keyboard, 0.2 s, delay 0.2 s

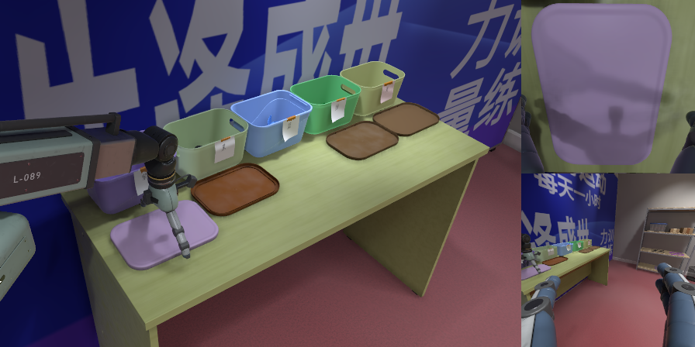R 97 518 108, 46 7 88, 89 -10 -45, 126, tips 0 -75 146, 12 74 147, -12 74 147. L -168 808 848, 1 100 2, 56 1 -83, 126, tips 0 102 126, 12 -102 129, -12 -102 129. Camera 1567, 4 60 80, 100 -6 0

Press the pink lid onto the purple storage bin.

-
